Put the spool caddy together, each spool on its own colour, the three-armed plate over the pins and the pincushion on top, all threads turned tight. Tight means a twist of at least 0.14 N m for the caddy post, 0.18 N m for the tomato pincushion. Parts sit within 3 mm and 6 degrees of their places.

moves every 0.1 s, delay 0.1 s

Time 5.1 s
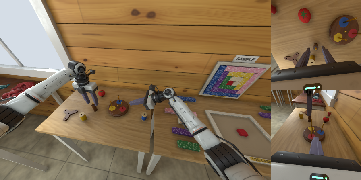C540 R494621354418553522526500597000e574591268 L430623353499600500597501477052e395568287

L500518500
L500509500
L500503500
hold
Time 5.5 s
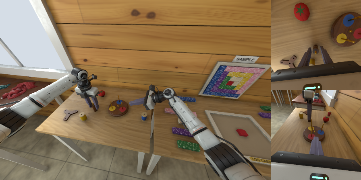C540 R494621354418553522526500597000e574591268 L430631353500600500597500477041e396570286

L500500500500500500480
hold
hold
hold
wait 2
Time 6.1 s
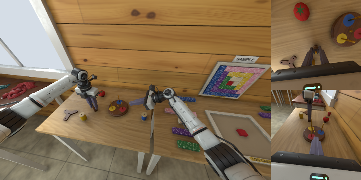C540 R494621354418553522526500597000e574591268 L430631353500600500597500477025e396570286

hold
L500500500500500500494
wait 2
L503489503500497500500
L508479507500493500500
L517476516500489500500
L525478526500486500500
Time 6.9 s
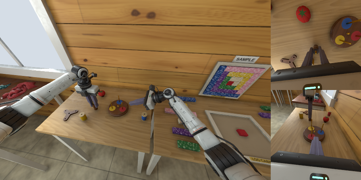C540 R494621354418553522526500597000e574591268 L432626354500600500598500482025e397569288

L531483534500484500500
L534488536501484500500
L537489526501483501500
L540489512501482501500
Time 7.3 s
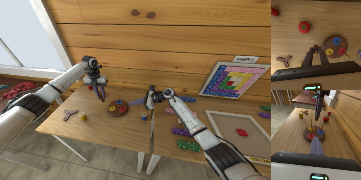C540 R494621354418553522526499597000e574591268 L444619367501600499600499504025e414565300

L540489492501483500500
L538491476501484499500
L534497469500484499500e495507496
L529504471499485499500e494502498
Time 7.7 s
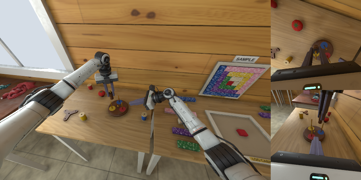C540 R494621354418553522526500597000e574591268 L461614366500600501595499530025e422565303

L521509481499489500500e498503498
L512512492499493500500
L505509498
hold
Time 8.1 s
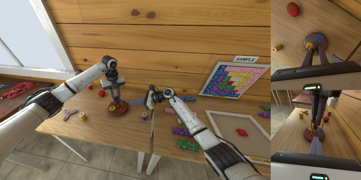C540 R494621354418553522526500597000e574591268 L471617357500600501589500546025e422567302

L500500500500500499500
hold
L500501500
L500506500
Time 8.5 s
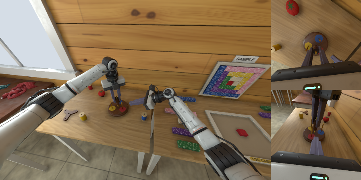C540 R494621354418553522526500597000e574591268 L471618357501600500589499546025e422567302

L500511500
L500511500
L500508500
L500507500
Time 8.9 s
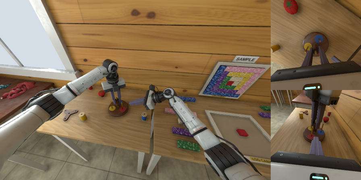C540 R494621354418553522526500597000e574591268 L471622357501600500589499546025e422568302

L500507500
hold
hold
hold
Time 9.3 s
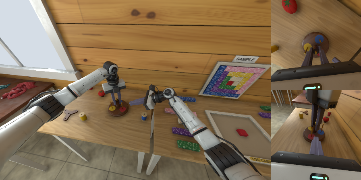C540 R494621354418553522526499597000e574591268 L471624357501600500589499546025e422569301

R493506502 L500502500500523500500
R485513504 L500502500500546500500
R481516506 L500502500501554500500
R482516506499500500500 L501502500501555500500
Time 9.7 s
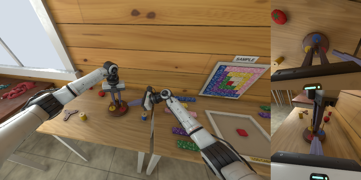C540 R490625355418553522526500597000e571591269 L471624357501600500600499505025e421568302

R487514504 L501502500501555500500
R492511502 L501502500500555500500
R497509501 L501502500500556500500
R499507500 L501502500500556500500
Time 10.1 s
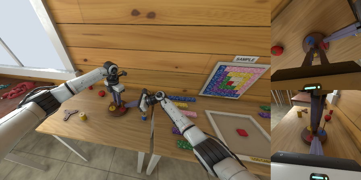C540 R485630356418553522526500597000e565589271 L471624357501600501572500431025e420565303

L501502500500555500500
R501505500 L501502500501555500500
L501502499501556500500
L501502499500556500500
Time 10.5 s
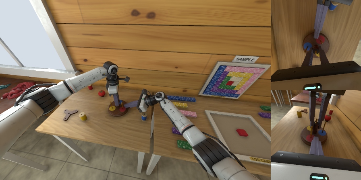C540 R484630357418552522526500597000e564589271 L471624358501600501498501400025e418562303

L501502499500555500500
L501502499501555500500
L501502499501556500500
L501502499500556500500
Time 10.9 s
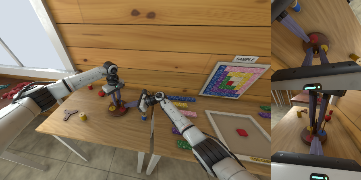C540 R484630357418552522526500597000e564589271 L471624358501600501426501433025e418560304

L501502499500555500500e500500500
L501502499501555500500
L501502499501556500500
L501502499500552500511
